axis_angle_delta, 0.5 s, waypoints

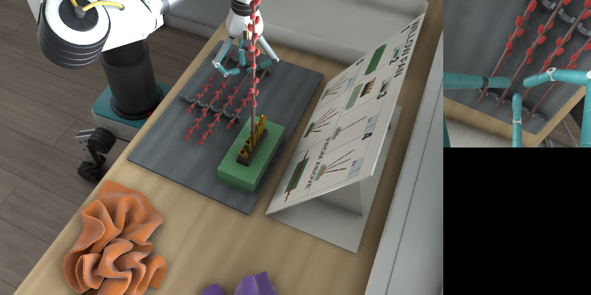R 453 -112 33, 0 0 -100, -100 9 0, 22, tips 0 -17 167, 15 9 167, -15 9 168. Camera 710 -835 788, -24 53 -81, 92 38 -2

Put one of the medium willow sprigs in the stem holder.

position: 0.0 -0.2 -3.2; rotation: 0.60 -0.56 -0.56 0.8; gripper: 2.2; thumb: 0.0 0.0 0.0; index: 0.0 0.1 0.0; middle: 0.0 0.0 0.0
